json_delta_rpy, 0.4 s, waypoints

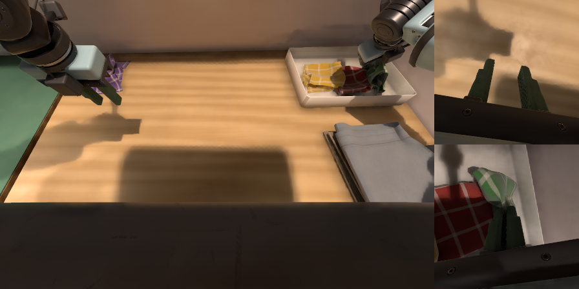R 675 -505 891, 35 -58 -73, 1 -78 63, 3. L 468 250 939, 19 0 -98, -1 -100 0, 33. Base. Head 0 62. Camera 201 0 1220, 47 0 -88, 0 -100 0

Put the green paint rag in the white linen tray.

{"right": {"position": {"x": -0.2, "y": 38.1, "z": -21.3}, "rotation": {"roll": -0.6, "pitch": 0.1, "yaw": -0.4}, "grip": 0.00}, "left": {"position": {"x": -0.1, "y": 0.0, "z": -0.3}}, "base": {"forward": 0.0, "left": 0.2, "turn_left": 0.0}}
